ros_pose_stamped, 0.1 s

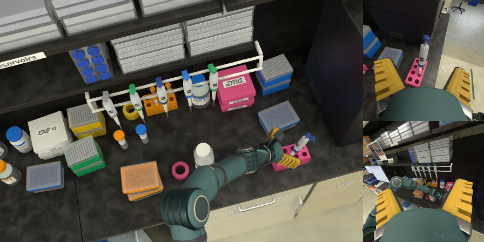R 241 -236 692, 85 52 -7, 52 -85 -8, 87. L 578 -231 228, 23 -83 -51, -97 -23 -6, 87. Camera 100 133 1526, 46 -3 -89, -24 -97 -9
right_pose: {position: {x: 0.2411, y: -0.2355, z: 0.6918}, orientation: {x: -0.712, y: -0.169, z: -0.648, w: 0.213}}
right_gripper: {position: 0.0870}
left_pose: {position: {x: 0.5778, y: -0.2309, z: 0.2285}, orientation: {x: 0.672, y: -0.549, z: 0.405, w: 0.288}}
left_gripper: {position: 0.0870}

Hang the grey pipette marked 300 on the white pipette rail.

right_pose: {position: {x: 0.2410, y: -0.2354, z: 0.6919}, orientation: {x: -0.712, y: -0.169, z: -0.648, w: 0.213}}
left_pose: {position: {x: 0.5799, y: -0.2355, z: 0.2205}, orientation: {x: 0.673, y: -0.548, z: 0.406, w: 0.287}}
